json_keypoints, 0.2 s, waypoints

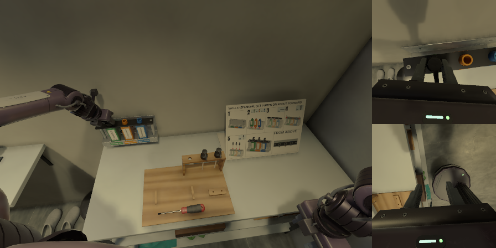R 325 -278 231, 2 -4 -100, -92 -38 0, 50. L 572 540 217, 46 9 -88, 20 -98 0, 31. Base. Head 16 47. Camera 131 22 810, 65 19 -73, 28 -96 0
{"right": {"points": [322.2, -272.8, 350.6, 357.3, -264.3, 231.0, 292.4, -291.0, 230.6]}, "left": {"points": [517.1, 528.9, 322.6, 577.4, 515.1, 216.7, 567.3, 565.0, 216.7]}, "base": [0.0, 0.0, 0.000], "head": [0.280, 0.820]}

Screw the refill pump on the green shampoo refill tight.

{"right": {"points": [323.0, -272.6, 350.5, 358.0, -264.2, 230.7, 293.1, -290.9, 230.4]}, "left": {"points": [516.9, 530.9, 320.6, 576.7, 517.3, 214.8, 568.5, 563.7, 214.7]}}
